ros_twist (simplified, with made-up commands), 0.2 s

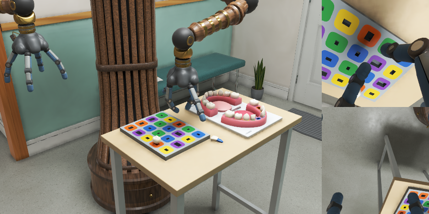R 557 -377 231, 0 0 -100, 0 100 0, 195, tips 0 -110 179, 109 0 179, 0 109 179, -109 0 179. L 665 193 103, -1 0 -100, -35 94 0, 30, tips 0 25 179, 146 0 158, 0 -25 179, -145 0 158. Base. Camera 1859 -44 689, -89 11 -43, 13 99 -2

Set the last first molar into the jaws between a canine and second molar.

right_twist: {linear: {x: 0.000, y: 0.000, z: 0.000}, angular: {x: 0.00, y: 0.00, z: 0.00}}
right_gripper: {position: 0.195}
right_thumb: {thumb_x: 0.000, thumb_y: 0.000, thumb_z: 0.000}
right_index: {index_x: 0.000, index_y: 0.000, index_z: 0.000}
right_middle: {middle_x: 0.000, middle_y: 0.000, middle_z: 0.000}
right_ring: {ring_x: 0.000, ring_y: 0.000, ring_z: 0.000}
left_twist: {linear: {x: 0.158, y: -0.159, z: -0.004}, angular: {x: -0.01, y: -0.01, z: 0.24}}
left_gripper: {position: 0.030}
left_thumb: {thumb_x: 0.000, thumb_y: 0.000, thumb_z: 0.000}
left_index: {index_x: 0.005, index_y: 0.000, index_z: -0.004}
left_middle: {middle_x: 0.000, middle_y: 0.000, middle_z: 0.000}
left_ring: {ring_x: 0.000, ring_y: 0.000, ring_z: 0.000}
cmd_vel: {linear: {x: 0.000, y: 0.000}, angular: {z: 0.00}}
